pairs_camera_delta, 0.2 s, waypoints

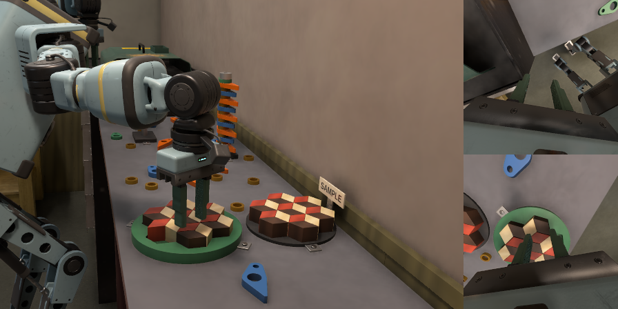R -69 104 778, -4 95 30, -68 19 -71, 36. L -500 -320 1620, -5 95 30, -32 27 -91, 43. Base. Camera 401, 5 -95 -30

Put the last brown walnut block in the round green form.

R: position x=-14 y=-20 z=+37 rotation rx=-0.1 ry=+0.7 rz=+0.2 grip=+10 | L: position x=+0 y=+1 z=+0 rotation rx=-0.1 ry=+0.0 rz=+0.0 | base forward=+0 left=+0 turn_left=+0.0
